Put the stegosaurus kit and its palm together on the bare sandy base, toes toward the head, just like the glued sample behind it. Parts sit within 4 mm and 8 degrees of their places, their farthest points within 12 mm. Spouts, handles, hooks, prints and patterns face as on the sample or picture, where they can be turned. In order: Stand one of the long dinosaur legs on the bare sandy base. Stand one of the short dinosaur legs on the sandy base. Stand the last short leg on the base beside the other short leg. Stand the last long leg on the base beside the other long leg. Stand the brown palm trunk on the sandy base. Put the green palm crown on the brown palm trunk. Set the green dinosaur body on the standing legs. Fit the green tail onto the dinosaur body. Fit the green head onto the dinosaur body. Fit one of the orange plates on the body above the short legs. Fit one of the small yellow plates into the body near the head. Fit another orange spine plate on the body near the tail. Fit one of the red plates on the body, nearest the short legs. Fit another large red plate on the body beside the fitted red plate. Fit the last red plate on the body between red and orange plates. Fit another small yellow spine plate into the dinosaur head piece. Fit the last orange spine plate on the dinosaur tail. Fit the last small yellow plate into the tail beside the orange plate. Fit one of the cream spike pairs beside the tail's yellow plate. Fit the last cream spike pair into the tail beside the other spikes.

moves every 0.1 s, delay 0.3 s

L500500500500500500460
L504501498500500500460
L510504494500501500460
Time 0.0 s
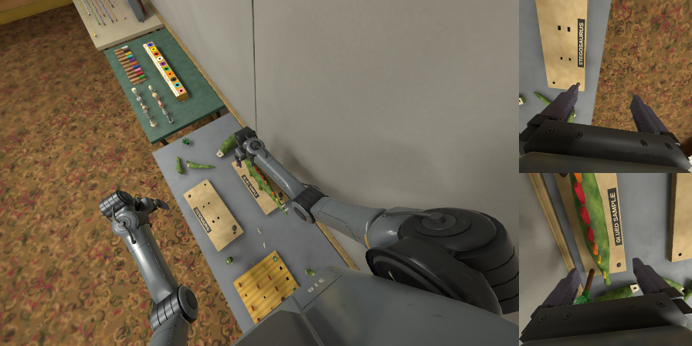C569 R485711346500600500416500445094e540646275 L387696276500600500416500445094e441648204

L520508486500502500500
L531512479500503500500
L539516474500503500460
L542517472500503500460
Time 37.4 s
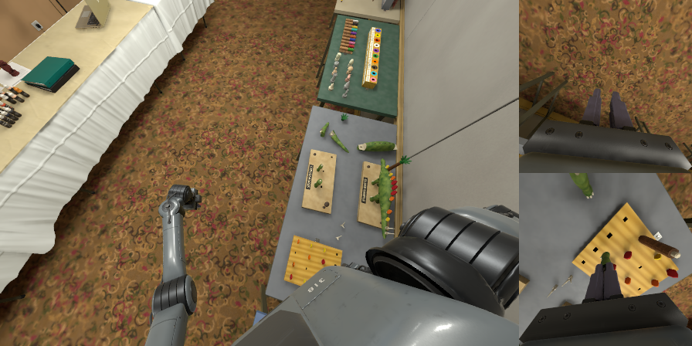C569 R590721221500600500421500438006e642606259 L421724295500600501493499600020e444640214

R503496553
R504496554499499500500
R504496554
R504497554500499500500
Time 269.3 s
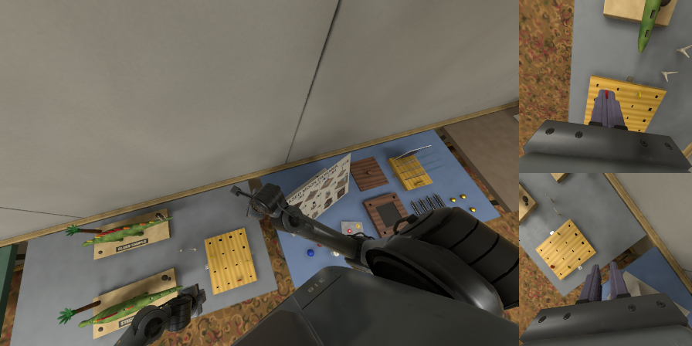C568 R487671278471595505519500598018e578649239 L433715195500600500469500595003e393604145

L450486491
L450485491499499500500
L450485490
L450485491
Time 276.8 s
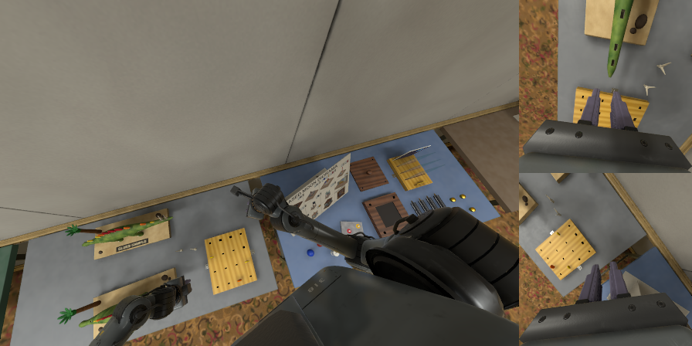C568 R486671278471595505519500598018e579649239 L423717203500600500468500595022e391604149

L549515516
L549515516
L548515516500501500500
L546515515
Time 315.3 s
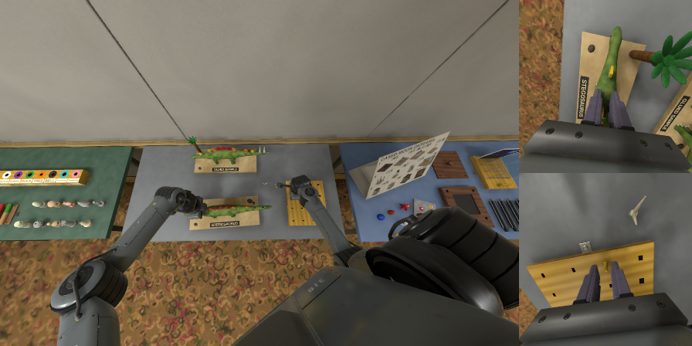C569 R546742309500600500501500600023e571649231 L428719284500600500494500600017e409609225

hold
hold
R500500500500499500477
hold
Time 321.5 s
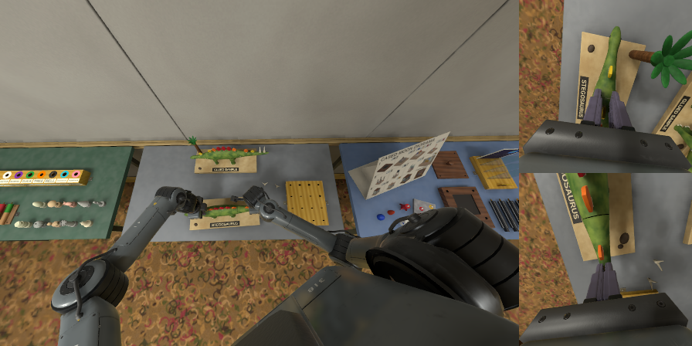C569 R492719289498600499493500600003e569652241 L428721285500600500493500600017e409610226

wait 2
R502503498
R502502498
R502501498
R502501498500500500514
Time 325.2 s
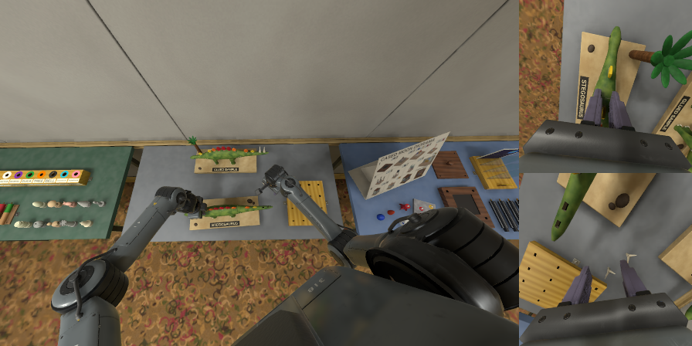C569 R516726315499600500424499565052e569652243 L428721285500600500493500600017e409610226

R512514512500489500500
R508513508500493500500
R506511504500496500500
R503509502
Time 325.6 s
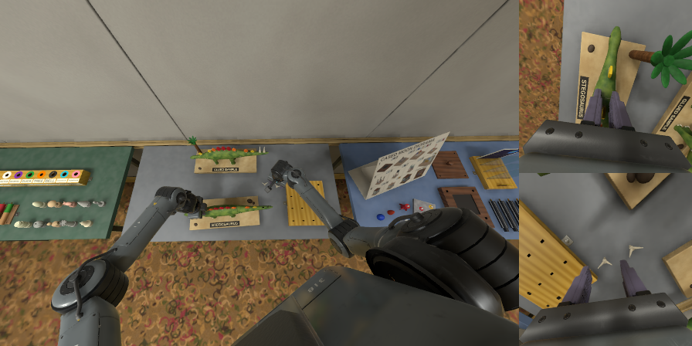C569 R523733323500600500411500545052e570651251 L428721285500600500493500600017e409610226

R501508500
R500505499
R501503499
hold
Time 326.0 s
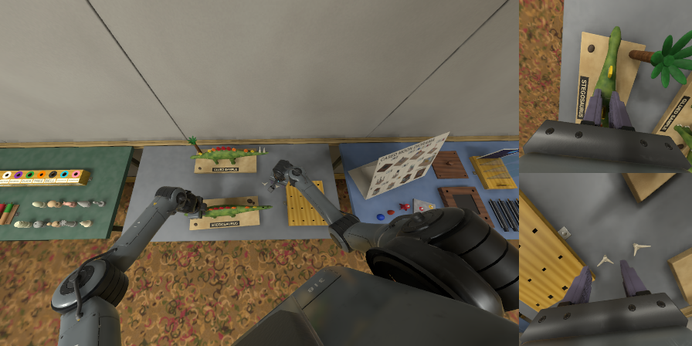C569 R525737325500600500408500540052e571651255 L428721285500600500493500600017e409610226

hold
hold
R500502499500499500500
R501505499
R502508500
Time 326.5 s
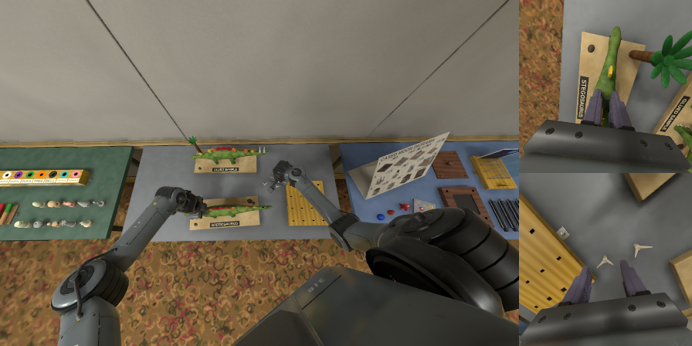C569 R525738325500600500408500540052e571651256 L428721285500600500493500600017e409610226

R502510500
R501510500
R501509500
R501507499500499500500
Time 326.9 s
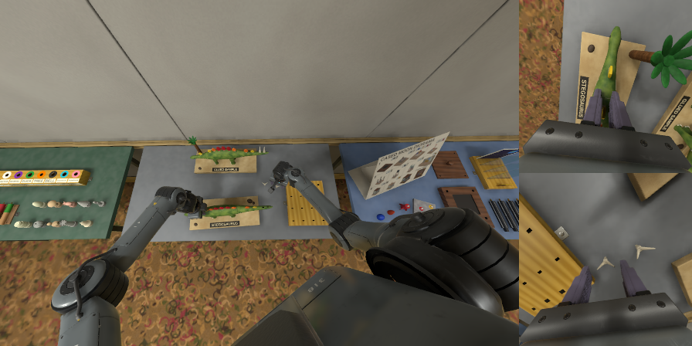C569 R525741325500600500408500539052e571651256 L428721285500600500493500600017e409610226

R501504499
hold
hold
R501501499500500500460
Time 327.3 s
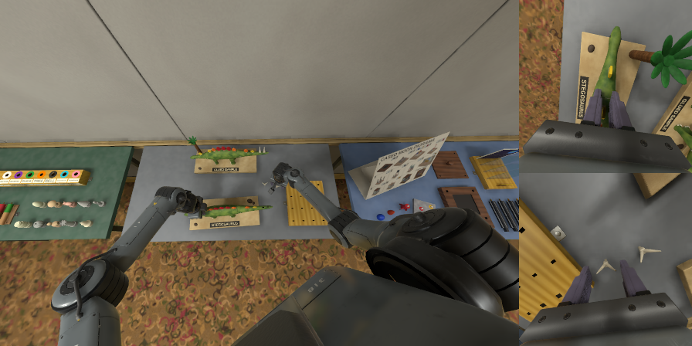C569 R525745325500600500408500539052e571651258 L428721285500600500493500600017e409610226

R501501499500500500460
R501500499500500500460
hold
R500500499500500500461
hold
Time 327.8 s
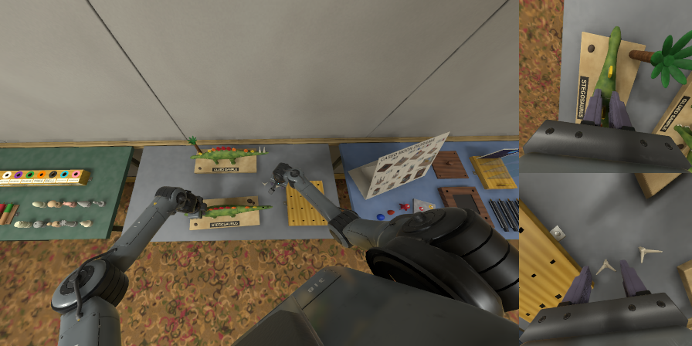C569 R525745325500600500408500539047e571651258 L428721285500600500493500600017e409610226

hold
hold
hold
hold
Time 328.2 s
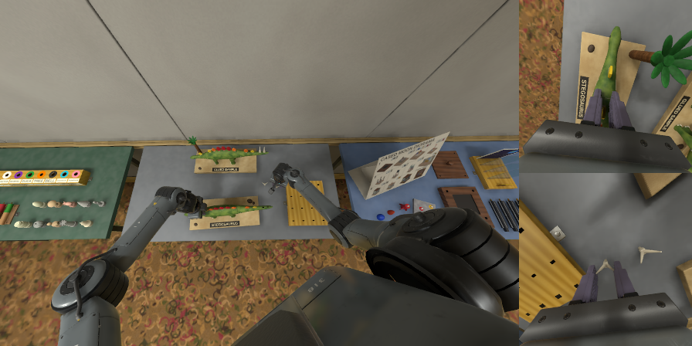C569 R525745325500600500408500539031e571651258 L428721285500600500493500600017e409610226

R501498500
R501494500
R501489499500501500500
R500485498
R498482495500504500500
R496481491500507500500
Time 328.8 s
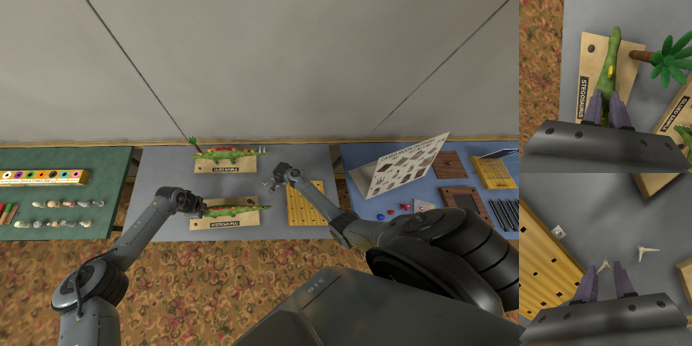C569 R525743325500600500408500539031e571651258 L428721285500600500493500600017e409610226

R493482486500511499500
R490483483500514499500
R488484480500516500500
R488484479500518500500
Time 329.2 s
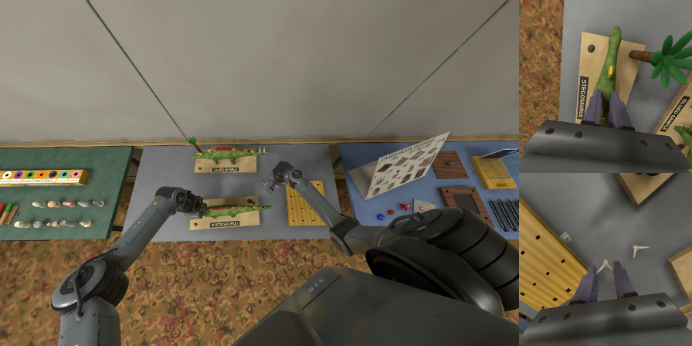C569 R524735323500600501411499546030e571651252 L428721285500600500493500600017e409610226

R487482478500518500500
R488481479499518500500
R488480479499518500500
R488479479500518500500
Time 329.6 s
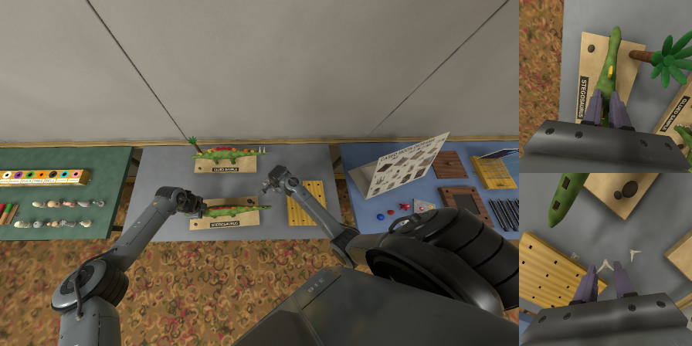C569 R518727314500600501426500567030e571652244 L428721285500600500493500600017e409610226

R488478478500518500500
R488478478500518500500
R488479479500517500500
R488480479500517500500
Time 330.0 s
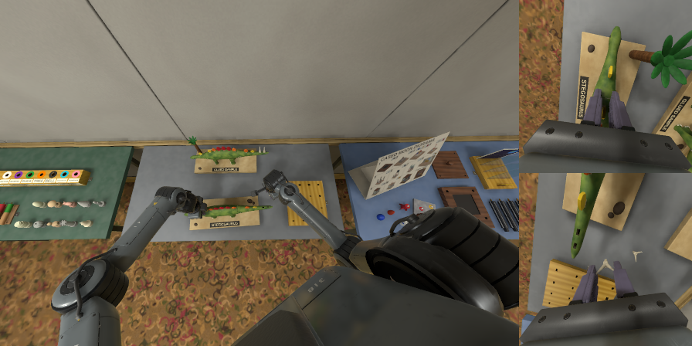C569 R513718305500600500448500585030e573651238 L428721285500600500493500600017e409610226

R488481480500517500500
R489483482500516500500
R491489485499513500500
R494497488499510500500
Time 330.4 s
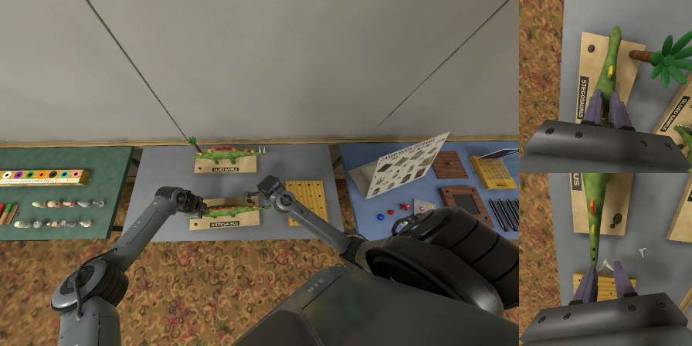C569 R507708295500600501472499596030e577651238 L428721285500600500493500600017e409610226

R496505492500506500500
R498510495500503500500
R500513498
R501513499
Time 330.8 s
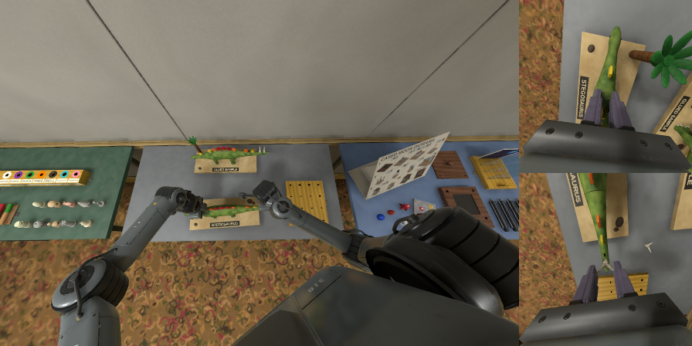C569 R503704289500600500490500600030e579651241 L428721285500600500493500600017e409610226

R501509500
R500506499
hold
hold
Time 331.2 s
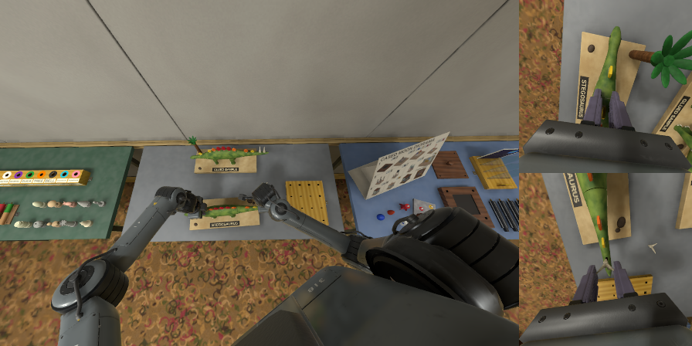C569 R503710289500600500492500600030e578651240 L428721285500600500493500600017e409610226

R501500500
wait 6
R502502500
R502504500499500501500
R502505500498500501500
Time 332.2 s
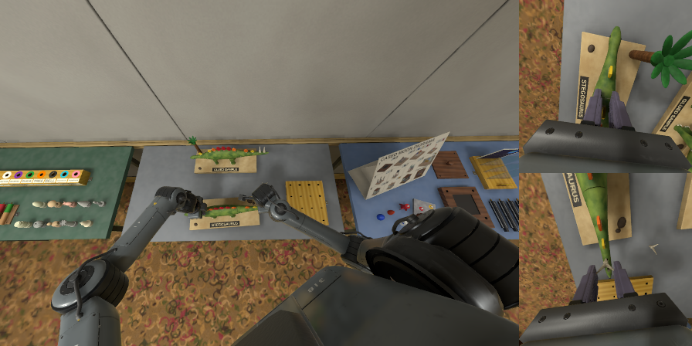C569 R503711289500600500492500600030e578651239 L428721285500600500493500600017e409610226

R502504500
R502502501
hold
R501502500
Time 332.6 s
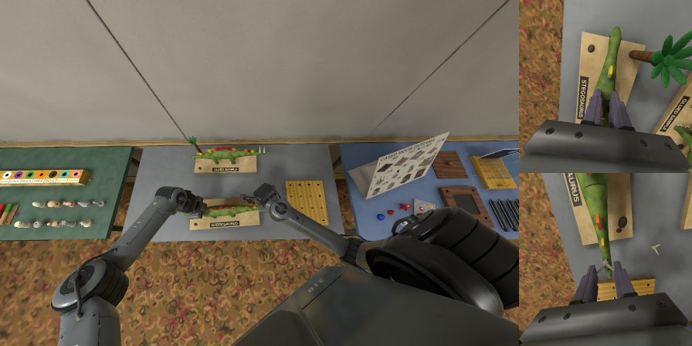C569 R503712289499600499492501600030e577651237 L428721285500600500493500600017e409610226

R500503500
R500503499
R501504499
R501505499499499500500
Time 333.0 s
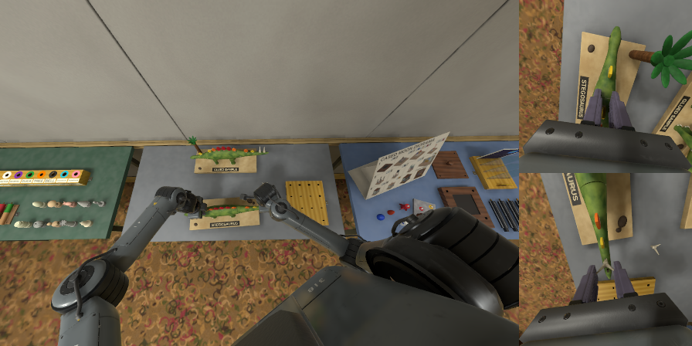C569 R503713289499600499492501600030e577651237 L428721285500600500493500600017e409610226

R501507499
R501507498500500500500
hold
R501506498
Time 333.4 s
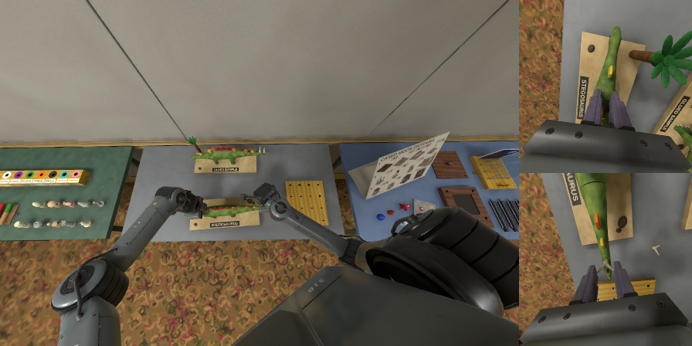C569 R503713289499600498491502600030e576651237 L428721285500600500493500600017e409610226

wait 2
R501505499 L500507496
R502503499 L500508495
R503505499 L500509495
R504506498 L500509495
R503507498
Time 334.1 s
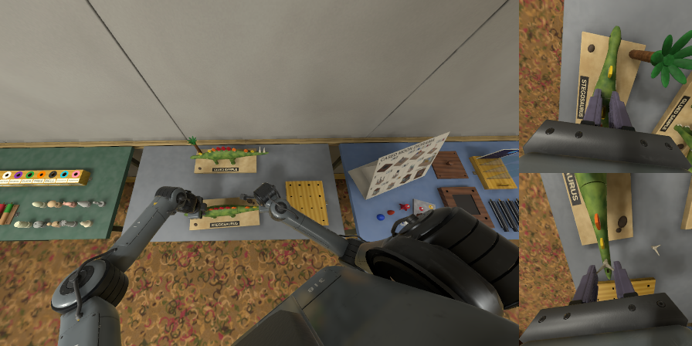C569 R503713289499600498492502600030e576651237 L428721285500600500493500600017e409610226

R502507497
R502507497
hold
R503507498
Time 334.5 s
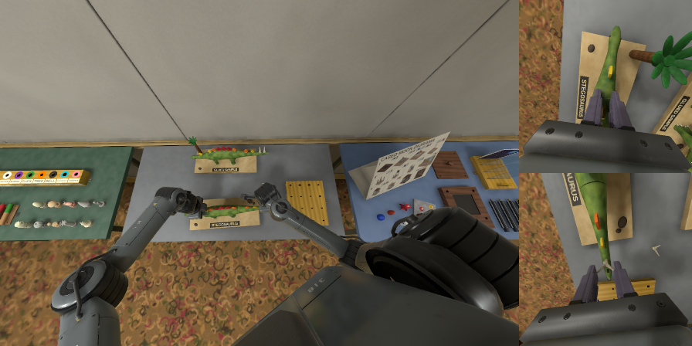C569 R504714290498600498492502600030e576651236 L428721285500600501493499600017e409610226

hold
hold
R502505498
R502504498500500499510
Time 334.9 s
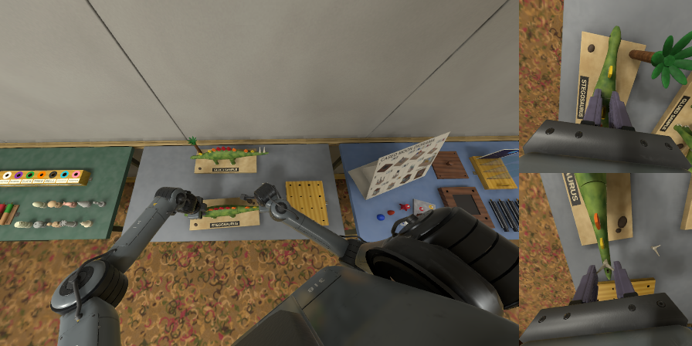C569 R503714290498600498492501600030e576651236 L428721285500600501493499600017e409610226

R502502498
R501500499500500500500
hold
R500498499
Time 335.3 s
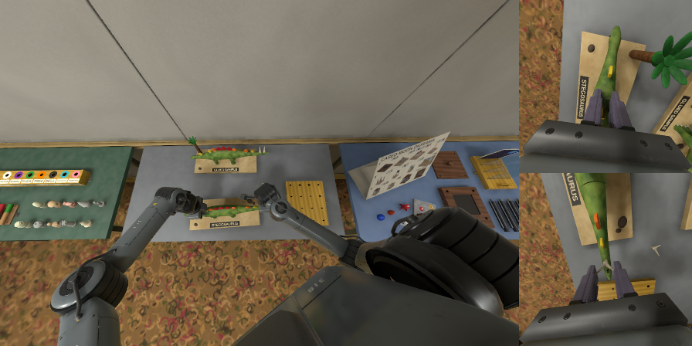C569 R503714290499600498492501600030e576651236 L428721285500600501493499600017e409610226

R501494499
R501490500501501499500
R500489500
R500491499501501499500
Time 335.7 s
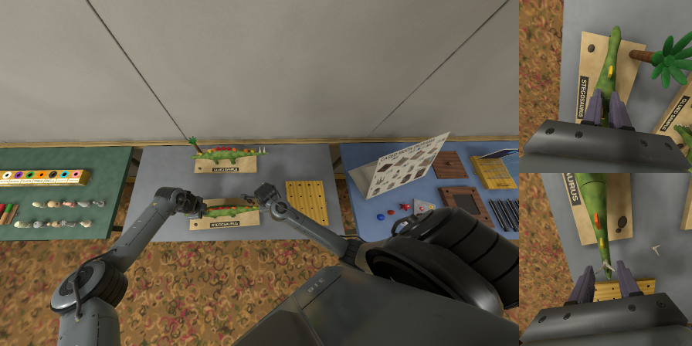C569 R503713289498600498492501600040e576651236 L428721285500600501493499600017e409610226

hold
hold
R501501498
R501500498500500499481
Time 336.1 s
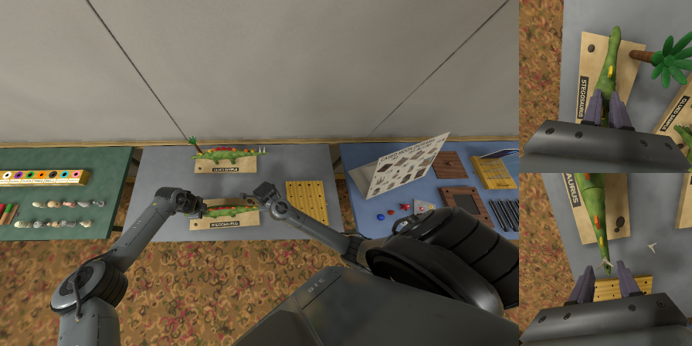C569 R503709290499600500493500600040e578651239 L428721285500600501493499600017e409610226

hold
R501501499500500500500
R501501499
hold
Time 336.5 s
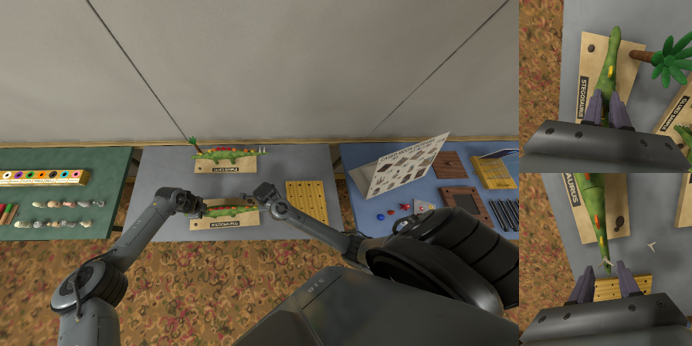C569 R503708289500600500493500600040e579651240 L428721285500600501493499600017e409610226

hold
hold
hold
R501503499 L501511493
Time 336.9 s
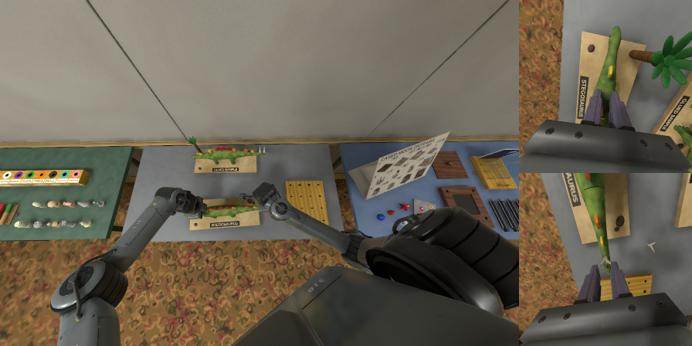C569 R503709289500600500493500600021e579651240 L428721285500600501493499600017e409610226

R501505499 L501513492
R501507499 L501515491
R502507498 L501516491
R502505497
R503504497
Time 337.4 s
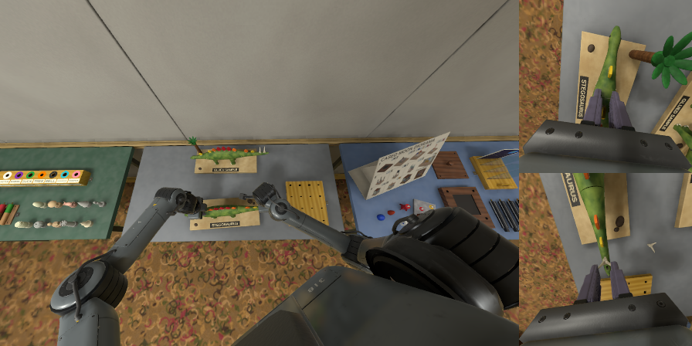C569 R503710290500600500493500600021e578651240 L428721284500600501493499600017e409610225

R504507496 L501516491
R505511495
R505511495
R504510495
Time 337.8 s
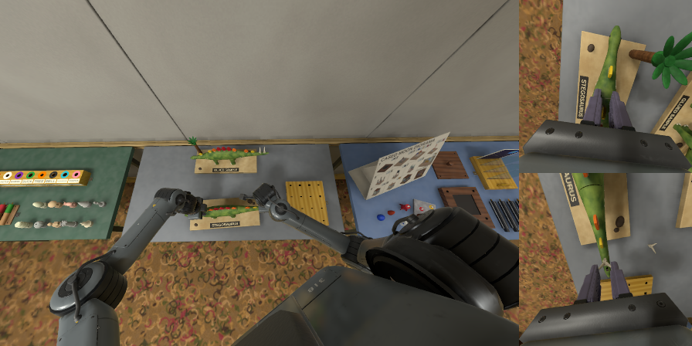C569 R503711290500600501493499600022e578651239 L428721284501600501493499600018e409610225

hold
hold
R505511495
R505513495
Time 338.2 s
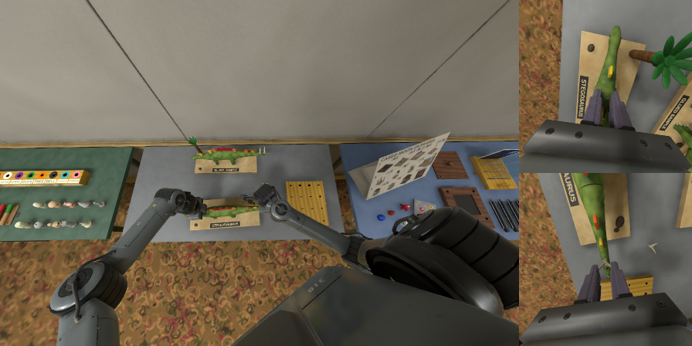C569 R503712290499600501493499600022e579651239 L428721284501600501493499600018e409610225

hold
hold
hold
R504511495
